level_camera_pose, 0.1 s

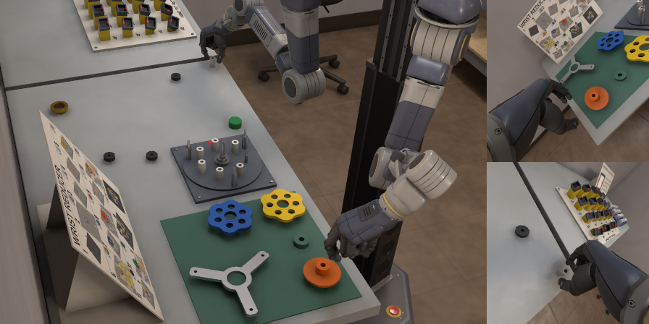R -51 1095 1871, 0 100 0, -80 0 60, 19, tips 15 23 124, 15 71 126, 7 44 74, -10 41 66, -21 39 60. L 251 992 962, 0 100 0, 100 0 9, 41, tips 15 -19 124, 23 -75 125, 7 -75 126, -10 -40 66, -22 -39 60. Base. Camera 1125, 2 63 78, 100 -4 0
R487774718500600500420500560019t500500500i500500500m500500500r500500500l500500500 L563748490500600500600500509041t500500500i500500500m500500500r500500500l500500500 B500500500

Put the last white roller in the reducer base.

R487775718500600500420500560019i500499500 L563748490500600500600500509040r500500499l500500499
